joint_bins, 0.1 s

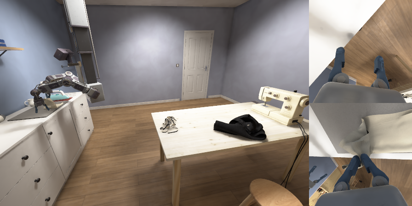R joints 144 38 36 88 51 -47 -9, 454 -258 255, 17 31 -94, -43 -83 -35, 2. L joints 134 -8 16 64 17 -69 -89, 499 114 233, 0 0 -100, -100 1 0, 72. Torso joints 398. Base. Camera 312 1628 675, -57 -74 -36, -78 62 -4

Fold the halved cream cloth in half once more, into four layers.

128 128 128 128 128 128 128 0 128 128 128 128 128 128 128 255 128 128 128 128
